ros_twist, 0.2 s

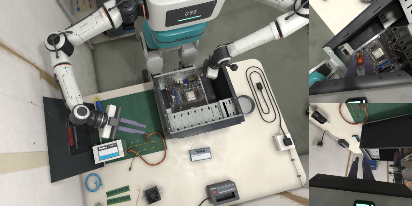R 531 -305 1020, 36 77 -53, -91 42 0, 16. L 307 99 851, -5 0 -100, 88 -47 -5, 20. Base. Camera 608 -260 1802, -22 5 -97, 25 97 -1

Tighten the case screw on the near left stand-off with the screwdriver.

right_twist: {linear: {x: 0.000, y: 0.000, z: 0.000}, angular: {x: 0.00, y: 0.00, z: 0.00}}
right_gripper: {position: 0.016}
left_twist: {linear: {x: 0.020, y: -0.006, z: 0.001}, angular: {x: -0.02, y: 0.01, z: -0.35}}
left_gripper: {position: 0.000}
cmd_vel: {linear: {x: 0.000, y: 0.000}, angular: {z: 0.00}}
